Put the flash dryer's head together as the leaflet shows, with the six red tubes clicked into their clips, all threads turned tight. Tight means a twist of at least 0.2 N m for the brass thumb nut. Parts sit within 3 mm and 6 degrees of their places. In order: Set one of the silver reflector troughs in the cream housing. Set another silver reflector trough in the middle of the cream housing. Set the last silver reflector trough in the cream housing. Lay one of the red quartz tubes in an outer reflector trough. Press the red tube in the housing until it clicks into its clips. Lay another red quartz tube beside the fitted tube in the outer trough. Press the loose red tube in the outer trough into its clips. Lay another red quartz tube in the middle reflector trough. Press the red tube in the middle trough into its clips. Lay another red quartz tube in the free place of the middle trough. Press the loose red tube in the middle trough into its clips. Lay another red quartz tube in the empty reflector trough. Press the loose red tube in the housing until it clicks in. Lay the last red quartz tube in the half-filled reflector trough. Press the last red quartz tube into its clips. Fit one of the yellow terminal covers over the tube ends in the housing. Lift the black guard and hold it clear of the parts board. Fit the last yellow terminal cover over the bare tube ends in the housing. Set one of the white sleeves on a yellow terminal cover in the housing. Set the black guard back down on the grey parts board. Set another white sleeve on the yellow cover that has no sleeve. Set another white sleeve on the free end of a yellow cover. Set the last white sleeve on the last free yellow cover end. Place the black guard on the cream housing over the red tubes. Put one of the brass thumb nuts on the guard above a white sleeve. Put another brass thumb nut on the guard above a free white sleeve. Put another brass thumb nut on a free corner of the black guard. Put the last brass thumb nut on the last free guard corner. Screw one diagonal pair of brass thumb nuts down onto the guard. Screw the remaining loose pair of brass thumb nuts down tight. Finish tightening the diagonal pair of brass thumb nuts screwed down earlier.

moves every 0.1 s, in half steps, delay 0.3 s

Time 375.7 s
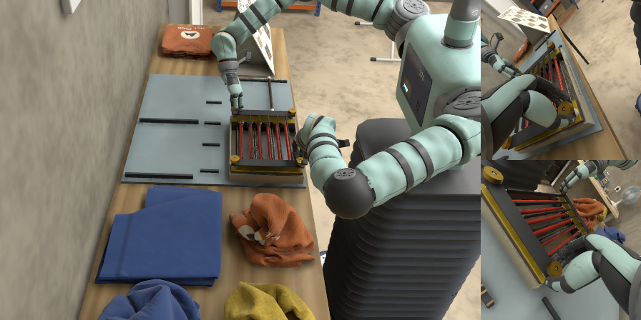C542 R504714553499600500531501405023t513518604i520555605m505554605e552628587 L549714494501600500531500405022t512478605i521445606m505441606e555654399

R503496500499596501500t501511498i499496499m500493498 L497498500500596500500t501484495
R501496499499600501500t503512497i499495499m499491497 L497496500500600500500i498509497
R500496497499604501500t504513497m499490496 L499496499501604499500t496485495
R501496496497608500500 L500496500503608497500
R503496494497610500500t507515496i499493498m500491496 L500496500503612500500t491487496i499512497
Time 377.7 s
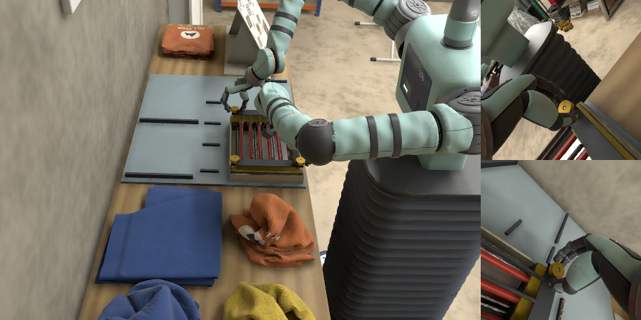C542 R503714553500600500401500515026t507519604i520558605m505557604e557617592 L549714494500600500401500514023t521478604i520441606m504442605e545650435

R503496497500406500500i500501500 L501498496501408499500e517500423
R503496497500406500500i500501500 L500498494503408500500t498501500
R501494499500408500500t501500501e471488454 L500498494501408501500t498501500
R501496501500408500500m500501501 L501498496500408500500t498501500
R504498504501408499500e481538488 L501498499500408500500
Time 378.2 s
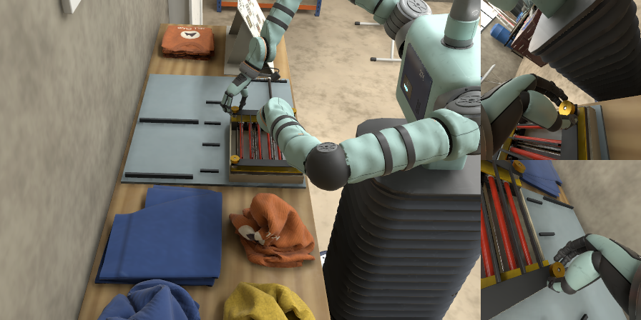C542 R504714553499600501421500438028t511519604i520559605m505559605e561616597 L549714494500600499421500438028t516480605i520440606m505440605e547652417

R504496501501408499500e480558495 L503498500500408500500
R503496503501410499500e480566489 L506496500500410500500e512498473
R503496503500410497500t501502500m500498500e475566474 L504496498500412500500t499498500i500502500
R506500500500438497500t501506500i500496501m500494500 L501498499503434500500t499495500i500506500m500504501
R504500498500476500500 L499498499t499495500i500506500m500499501
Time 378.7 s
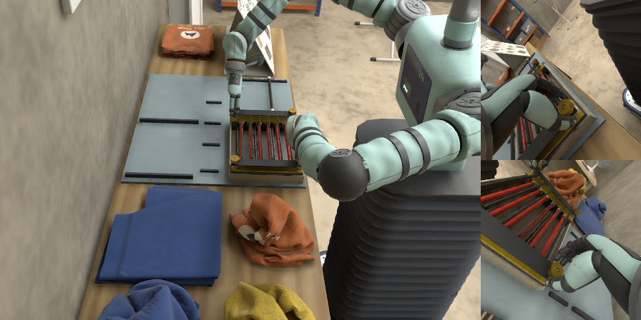C542 R503714554499600500506501400029t512519605i520559605m505561606e555624590 L549714494501600499505499400028t514481605i520440606m505440605e552645402

Rt500505500i500495500m500494500 L500500500501494501500t500495500i500506500m500499500
Rt500500499i500493500m500494500 L500500500500500503500t500499499i500502499m500501499
R503498500501502499500t501506499i500495499m500497499 Lt501491498i499506498m500505499
Rt501514496i499492497m500495497 L500498500500502500500t502484495i499509497m499509498
R503498500500514500500t502522493i499489496m500492496 L500498500500514500500t502480493i499511496m499509497
